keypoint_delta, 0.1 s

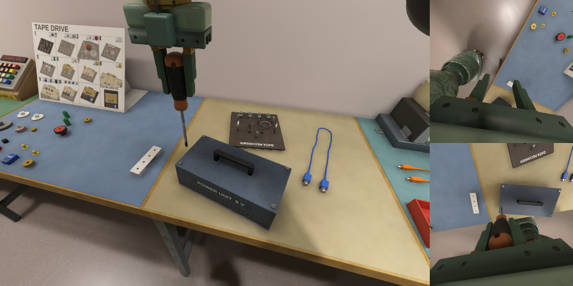R -64 151 308, -1 100 0, 98 1 -21, 32. L -361 130 235, 1 100 -1, 0 1 100, 50. Base. Head 0 43. Camera 1253, 0 68 73, 100 0 0

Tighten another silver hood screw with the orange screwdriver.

R512498523531500485467499515 L500500500 B500500500
